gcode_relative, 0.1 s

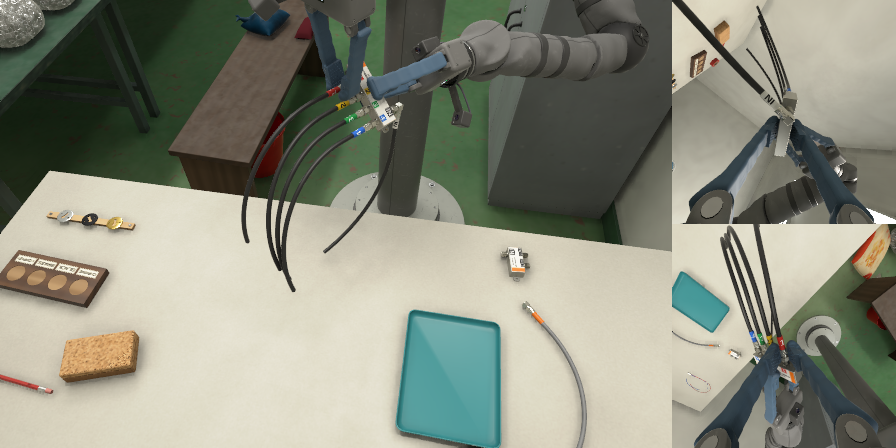R 653 -84 335, -6 4 -100, -64 -77 1, 10. L 633 -44 312, 72 -68 14, 35 53 77, 16. Camera 1228 13 753, -61 -13 -78, -16 99 -4

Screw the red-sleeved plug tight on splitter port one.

T1 G91 G1 X0.0 Y0.0 Z0.0 A0.0 B0.0 C0.0 S7.1
T2 G91 G1 X0.0 Y0.0 Z0.0 A0.0 B0.0 C0.0 S0.2
